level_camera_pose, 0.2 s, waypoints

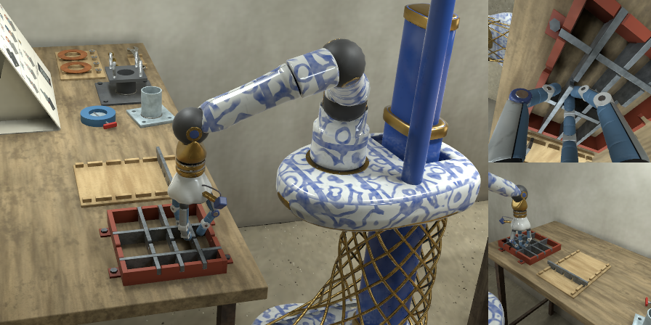R -68 896 1389, 0 100 4, -96 1 -28, 13, tips 0 -24 146, 9 4 147, -9 5 147. Base. Camera 1780, 3 46 89, 100 -5 0
R483724597500600504404501472013t500500500i500500500m500500500 B500500500

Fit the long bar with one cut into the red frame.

R483723597500600504404501472013t500499500i497498499m498499500
